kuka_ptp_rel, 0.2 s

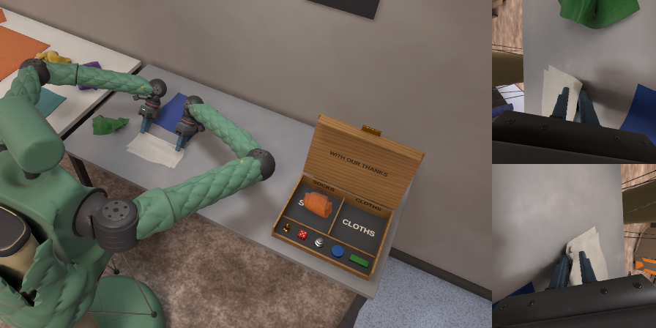R joints 80 33 -95 94 -65 95 -23, 676 -72 824, -62 6 -79, -78 9 62, 20. L joints 86 34 -104 92 -64 98 -39, 698 130 825, -61 6 -79, 78 -8 -62, 20. Torso joints 626. Base. Camera -353 -814 2258, 58 23 -78, 42 -91 4

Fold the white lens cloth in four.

R: PTP_REL {A1 0.08, A2 -0.08, A3 0.06, A4 -0.29, A5 0.10, A6 0.20, A7 -0.15}
L: PTP_REL {A1 0.05, A2 -0.12, A3 0.07, A4 -0.32, A5 0.08, A6 0.19, A7 -0.14}
